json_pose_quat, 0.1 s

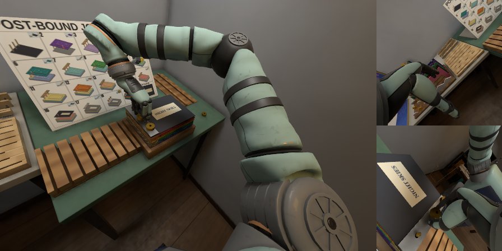R 509 -215 116, -1 2 -100, -99 -17 1, 16, tips 13 20 104, 12 60 105, 5 36 60. L 431 271 233, 0 0 -100, -100 0 0, 81, tips 13 10 103, 18 -89 104, 3 -90 105. Base. Head -44 32. Camera 224 -62 411, 41 -60 -69, -66 -72 22
{"right": {"position": [0.509, -0.215, 0.116], "rotation": [0.003, -0.764, 0.645, 0.010], "gripper": 0.016, "thumb": [0.013, 0.020, 0.104], "index": [0.012, 0.060, 0.105], "middle": [0.005, 0.036, 0.060]}, "left": {"position": [0.431, 0.271, 0.233], "rotation": [0.001, 0.707, -0.707, 0.000], "gripper": 0.081, "thumb": [0.013, 0.010, 0.103], "index": [0.018, -0.089, 0.104], "middle": [0.003, -0.090, 0.105]}, "base": [0.000, 0.000, 0.000], "head": [-0.772, 0.550]}

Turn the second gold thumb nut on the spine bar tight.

{"right": {"position": [0.508, -0.216, 0.117], "rotation": [0.000, -0.899, 0.438, 0.002], "middle": [0.005, 0.036, 0.061]}, "left": {"rotation": [0.001, 0.707, -0.707, 0.001]}}
